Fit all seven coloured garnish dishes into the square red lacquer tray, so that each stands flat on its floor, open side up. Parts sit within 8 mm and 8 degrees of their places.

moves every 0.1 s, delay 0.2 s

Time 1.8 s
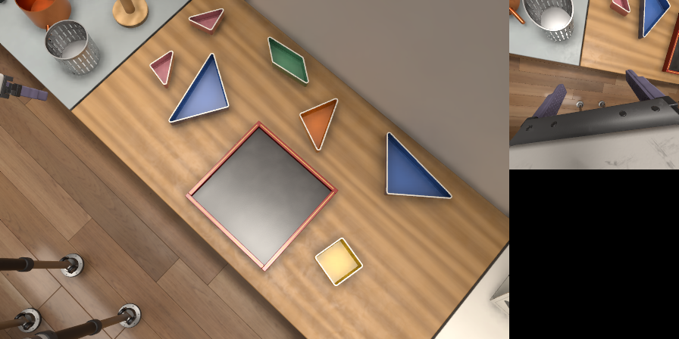C577 R367735351535592518590472467110e274714297

hold
B500498500
B501495500
B502489500
B503483500
B504477500
B505472500
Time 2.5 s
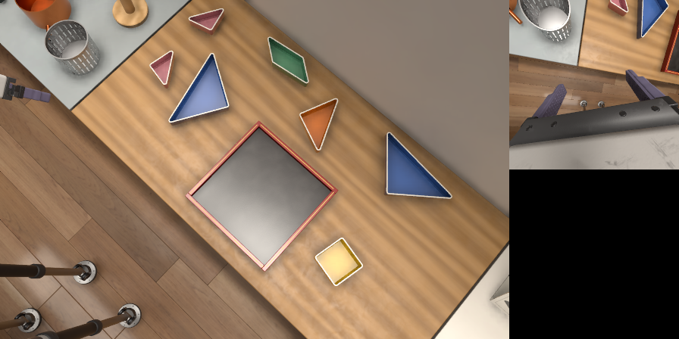C577 R369735349536592518590472467110e276714296

B506468500
B507465500
B507462500
B507459501
B508457501
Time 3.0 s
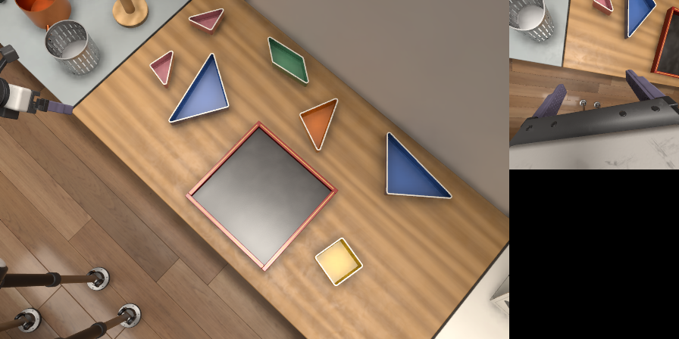C577 R384735342535592518590472467110e289714289

B508456500
B508456500
B508457500
B508459500
B507461500
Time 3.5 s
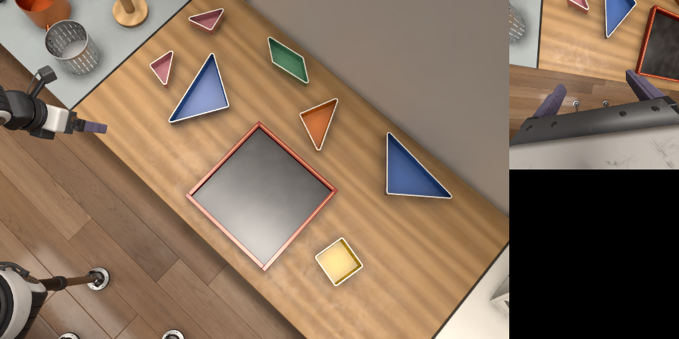C577 R404735330535592518590472467110e309714278

B506464501
B506467501
B505471500
B504476500
B503482500
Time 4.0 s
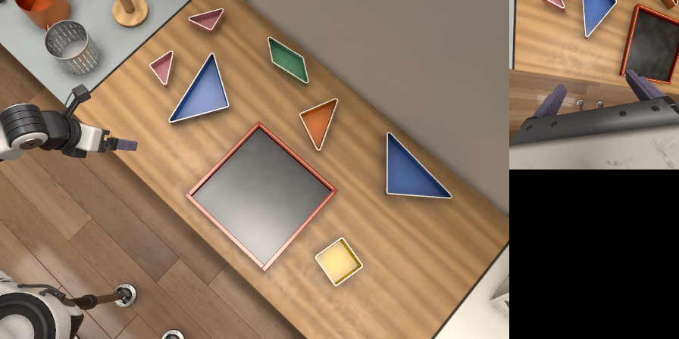C577 R421735321535592519590472467110e326714268

B503487500
B502493500
hold
hold
hold
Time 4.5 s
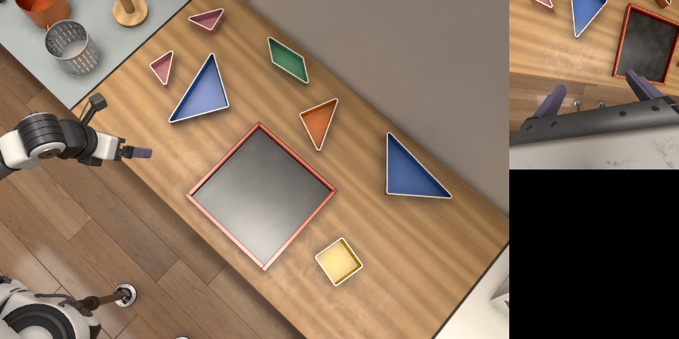C577 R428735318535592518590472467110e334714264

hold
hold
R500502500
R500507500e500507500
R500515500e500515500
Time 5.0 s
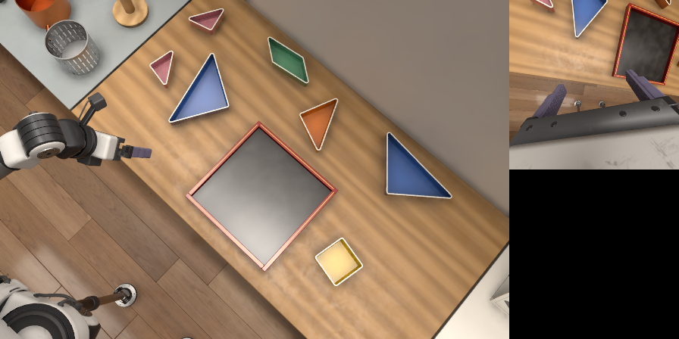C577 R427735318535592518590472467110e334714264

R500523500e500522500
R500527500e500525499
R500524500e500523499
R500520500e500519499
R500516500e500516500
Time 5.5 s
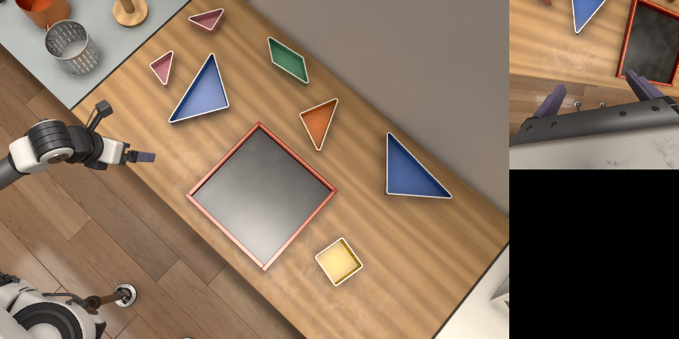C577 R427745318535592518590472467110e334722264

R500515500e500516501
R500518500e500519501
R500517500e500519502
R500510500e500512501
hold
